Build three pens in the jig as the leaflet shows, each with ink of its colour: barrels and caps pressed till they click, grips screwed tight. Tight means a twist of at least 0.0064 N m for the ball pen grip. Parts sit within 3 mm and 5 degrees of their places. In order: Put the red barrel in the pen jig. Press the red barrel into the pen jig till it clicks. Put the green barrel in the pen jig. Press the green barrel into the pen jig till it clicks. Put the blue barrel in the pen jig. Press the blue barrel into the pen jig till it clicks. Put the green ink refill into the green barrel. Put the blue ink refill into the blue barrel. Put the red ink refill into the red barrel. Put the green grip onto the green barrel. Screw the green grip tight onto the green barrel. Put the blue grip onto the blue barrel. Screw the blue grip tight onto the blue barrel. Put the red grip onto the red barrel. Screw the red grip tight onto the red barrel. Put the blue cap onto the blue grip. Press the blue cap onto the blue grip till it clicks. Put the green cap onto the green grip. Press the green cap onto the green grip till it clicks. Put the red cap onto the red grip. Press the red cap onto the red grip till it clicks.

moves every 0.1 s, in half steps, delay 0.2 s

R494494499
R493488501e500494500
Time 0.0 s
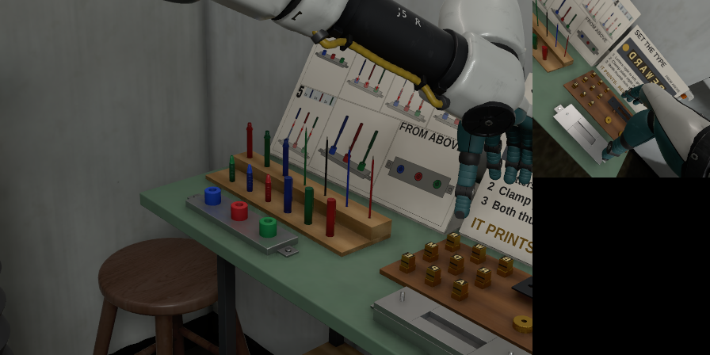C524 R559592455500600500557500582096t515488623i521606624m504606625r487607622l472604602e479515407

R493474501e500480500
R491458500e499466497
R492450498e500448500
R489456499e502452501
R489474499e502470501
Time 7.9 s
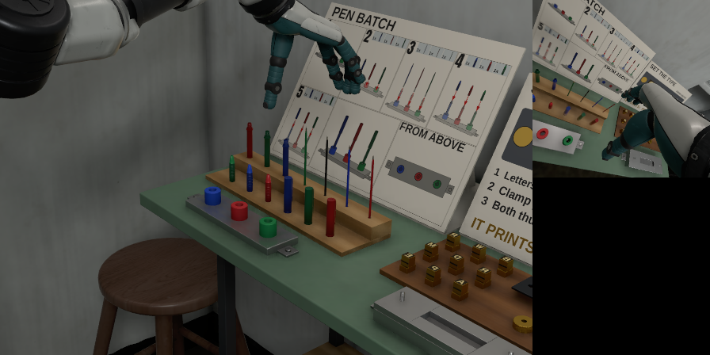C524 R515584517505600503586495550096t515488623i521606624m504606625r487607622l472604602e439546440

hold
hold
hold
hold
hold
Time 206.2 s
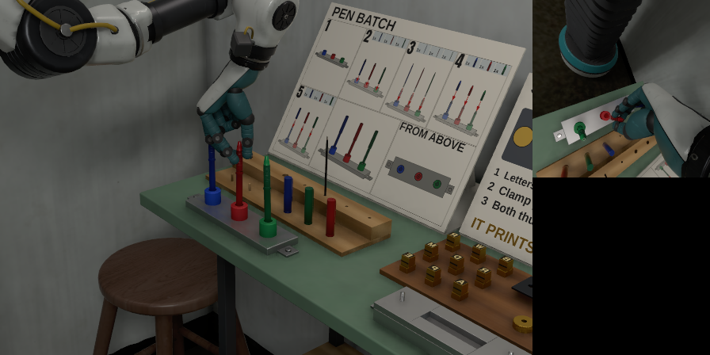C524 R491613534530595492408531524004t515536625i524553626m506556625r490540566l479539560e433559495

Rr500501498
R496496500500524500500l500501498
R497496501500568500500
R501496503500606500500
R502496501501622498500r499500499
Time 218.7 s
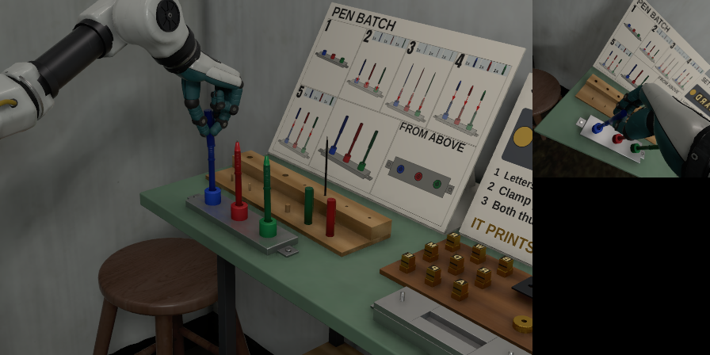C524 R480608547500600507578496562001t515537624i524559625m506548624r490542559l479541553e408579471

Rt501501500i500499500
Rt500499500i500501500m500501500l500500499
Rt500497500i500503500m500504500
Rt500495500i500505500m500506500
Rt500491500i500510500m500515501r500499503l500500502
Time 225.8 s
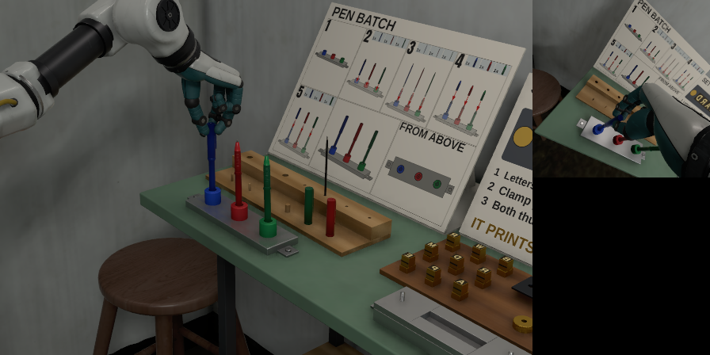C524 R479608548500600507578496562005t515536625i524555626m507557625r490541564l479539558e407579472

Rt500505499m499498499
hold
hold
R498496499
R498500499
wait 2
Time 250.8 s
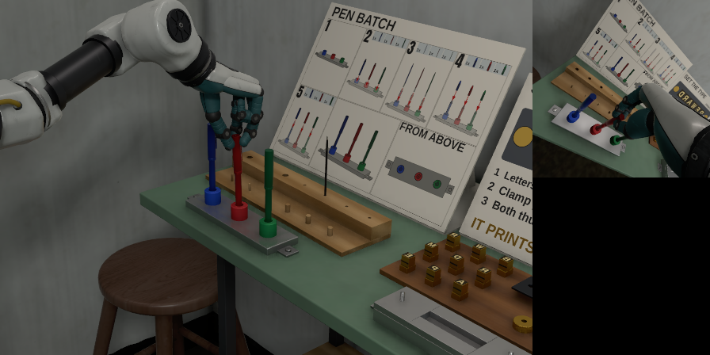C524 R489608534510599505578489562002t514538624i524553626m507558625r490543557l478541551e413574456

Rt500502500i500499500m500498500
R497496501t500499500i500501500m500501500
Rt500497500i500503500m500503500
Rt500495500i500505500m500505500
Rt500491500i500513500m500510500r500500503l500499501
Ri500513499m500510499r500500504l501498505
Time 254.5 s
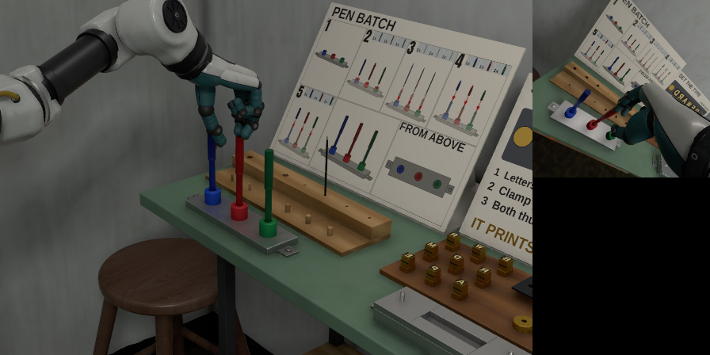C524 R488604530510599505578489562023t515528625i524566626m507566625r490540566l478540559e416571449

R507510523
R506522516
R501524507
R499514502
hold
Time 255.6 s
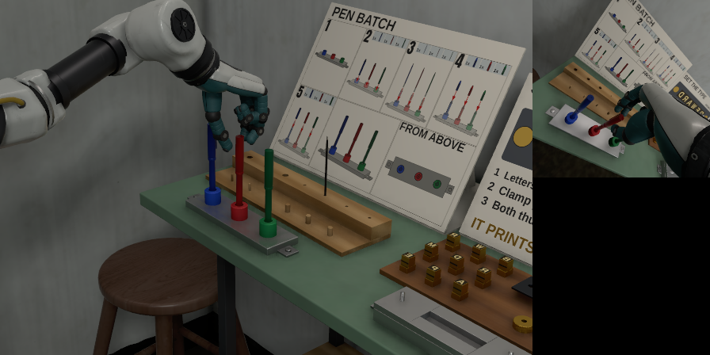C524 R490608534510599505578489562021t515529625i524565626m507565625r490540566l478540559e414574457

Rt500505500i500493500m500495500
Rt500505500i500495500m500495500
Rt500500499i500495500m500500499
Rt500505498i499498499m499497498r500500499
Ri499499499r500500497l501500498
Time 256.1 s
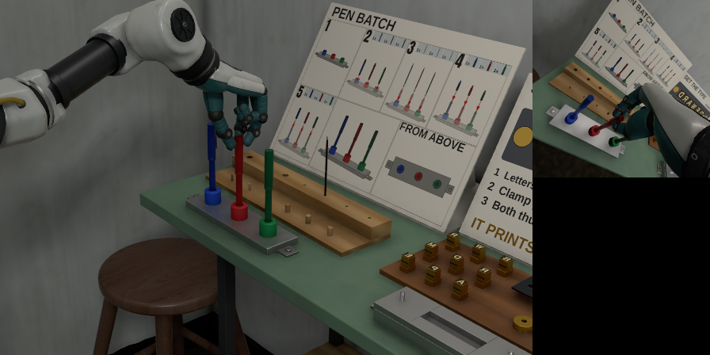C524 R490607534510599505578489562006t515536625i524554626m507558626r490540566l478540559e414574457

R497496501t500506499m500496499
R497492501i500499499r500500497l501500497
Rr500500497
Rr500501498
Rr500501498l500501499
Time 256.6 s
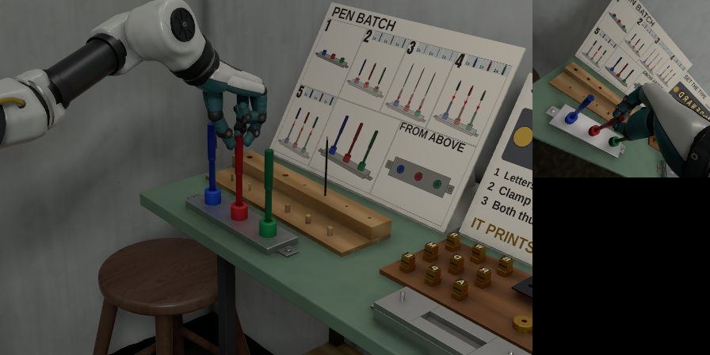C524 R490607534510599505578489562005t515536625i524554625m506558626r490540563l479540557e414574457

hold
hold
R497498501
R496500503
hold
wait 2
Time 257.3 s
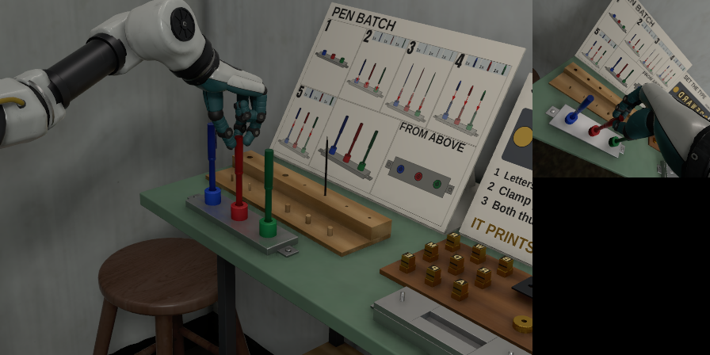C524 R490607534510599505578489562005t515536625i524553625m507558626r490541561l479541555e414574457

hold
hold
R498498499
hold
R498500499
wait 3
Rt500502499i500499500m500498499
Rt500499500i500499500m500499500
Rt500498500i500502500m500502500
Rt500496500i500505500m500504500
Rt500490500i501513500m500511500r500500501l500500501
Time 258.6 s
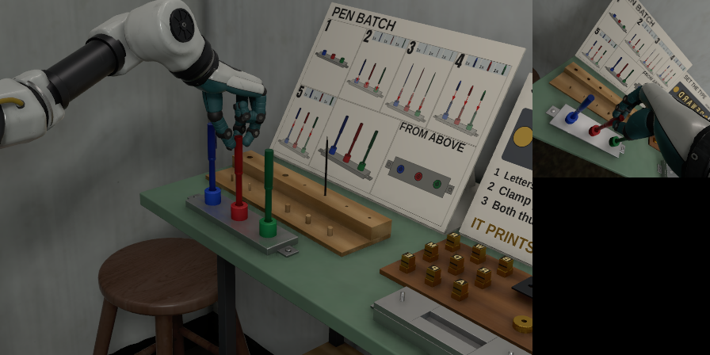C524 R490608534510599505578489562005t515536625i524554625m507559626r490541561l479541555e414574457

Rt500491500i500513500r500500502l500499502
Rt500494500i500508500m500504500r500500503l500498503
Ri499503500
Rr500500502l500500502
Rt500501499r500500502
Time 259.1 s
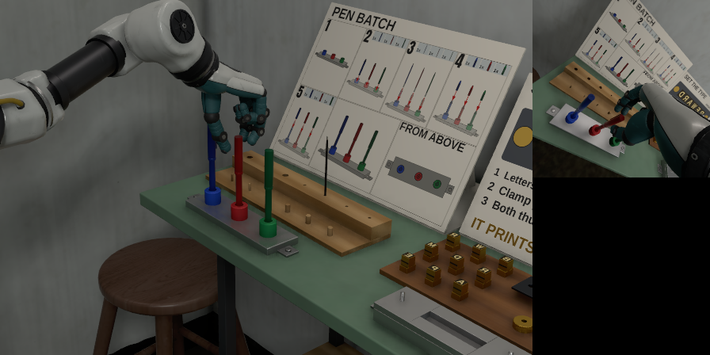C524 R490608534510599505578489562026t515526625i524567625m507569626r490541563l479540557e414574457

Rt500501500l500500501
Rr500499501
R497484501
R496462498
R485440489
R466432473
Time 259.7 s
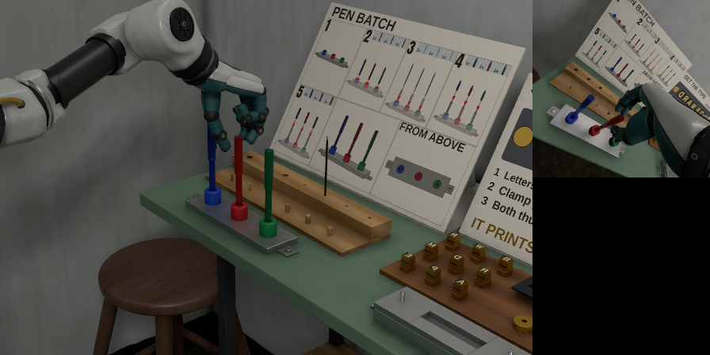C524 R490607534510599505578489562025t515527625i524567625m507567626r491540566l478539559e414574457

R452432465
R451440464
R463456474
R479476488
hold
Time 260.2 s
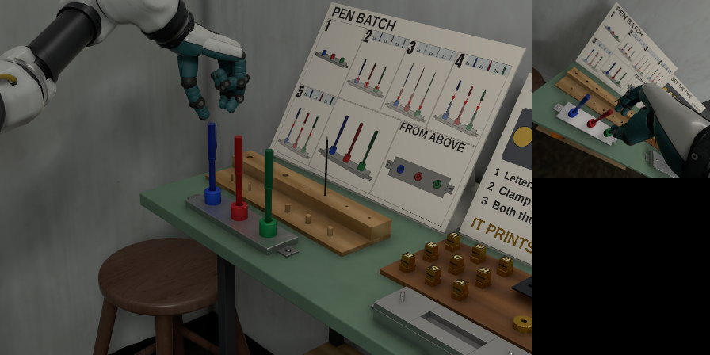C524 R482592527511599505578489562025t515527625i524567625m507567626r491540566l478539559e419567443

R498498504
hold
hold
hold
hold
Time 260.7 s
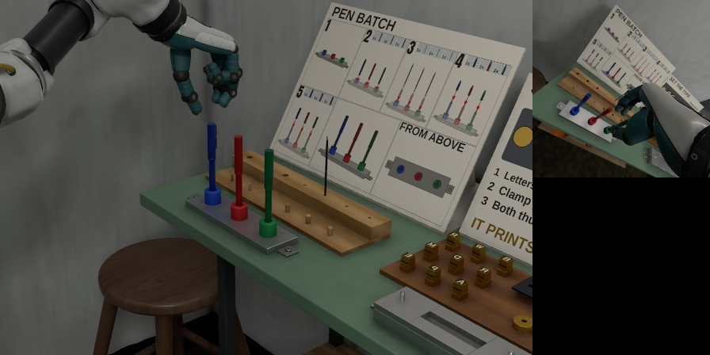C524 R480590526510599505578489562025t515527625i524567625m507567626r491540566l478539559e420564439

hold
hold
hold
hold
hold
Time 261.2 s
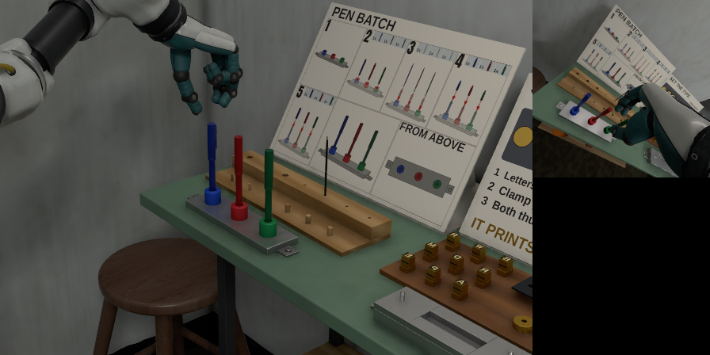C524 R480590526510599505578489562025t515527625i524567625m507567626r491540566l478539559e420564439

hold
hold
hold
hold
hold
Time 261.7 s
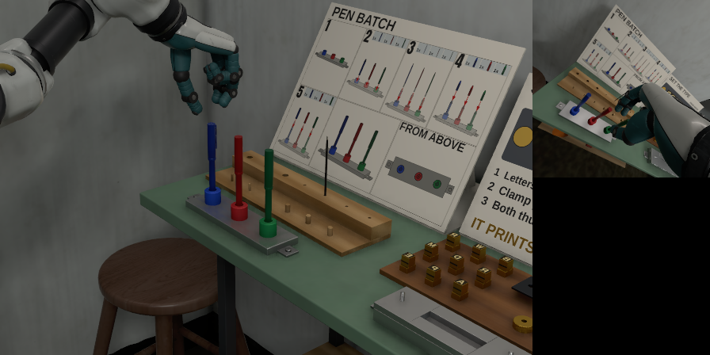C524 R480590526510599505578489562025t515527625i524567625m507567626r491540566l478539559e420564439

done
